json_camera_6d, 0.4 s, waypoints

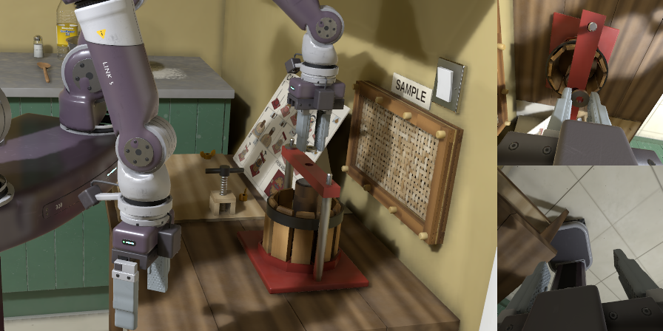R -145 183 914, -7 94 32, -26 30 -92, 94. L 118 -42 1270, -8 94 34, -95 3 -31, 26. Base. Camera 624, 7 -94 -33
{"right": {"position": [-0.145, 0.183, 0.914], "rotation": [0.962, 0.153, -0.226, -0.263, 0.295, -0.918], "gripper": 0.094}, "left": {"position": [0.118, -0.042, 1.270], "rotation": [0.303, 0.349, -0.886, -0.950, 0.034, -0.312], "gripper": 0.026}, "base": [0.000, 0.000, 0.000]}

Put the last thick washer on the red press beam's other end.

{"right": {"position": [-0.145, 0.184, 0.914], "rotation": [0.962, 0.153, -0.226, -0.263, 0.296, -0.918], "gripper": 0.094}, "left": {"position": [0.145, -0.011, 1.194], "rotation": [0.112, 0.338, -0.934, -0.991, -0.027, -0.129], "gripper": 0.000}, "base": [0.000, 0.000, 0.000]}
